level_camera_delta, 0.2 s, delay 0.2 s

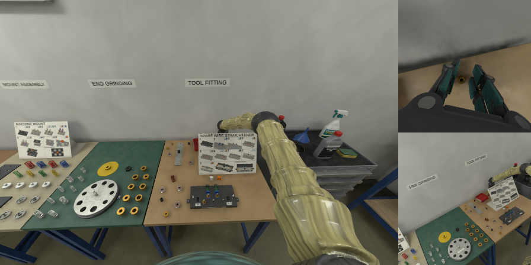R 233 783 989, 20 90 38, 88 0 -47, 31. Base. Head -17 36. Camera 1698, 0 58 81, 100 0 0

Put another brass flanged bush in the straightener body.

R500500500500500500469 B500500500 E501500
